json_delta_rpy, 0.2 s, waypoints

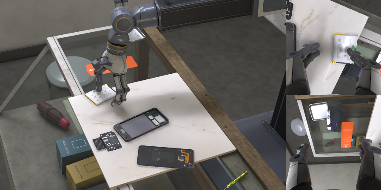R 641 -197 184, 0 0 -100, 0 100 0, 126, tips 0 -75 146, 12 74 147, -12 74 147. L 758 58 30, 23 12 -97, 31 -95 -4, 69, tips 0 43 143, 12 -42 145, -12 -42 144. Camera 1131 1116 971, -32 -70 -64, -92 39 4

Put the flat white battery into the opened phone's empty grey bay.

{"right": {"position": {"x": 0.1, "y": -0.2, "z": -0.1}}, "left": {"position": {"x": -0.4, "y": 1.2, "z": 0.4}, "rotation": {"roll": 3.4, "pitch": 0.9, "yaw": 0.0}, "thumb": {"thumb_x": 0.0, "thumb_y": 0.3, "thumb_z": 0.0}, "index": {"index_x": 0.0, "index_y": 0.1, "index_z": 0.1}, "middle": {"middle_x": 0.0, "middle_y": 0.7, "middle_z": -0.5}}}
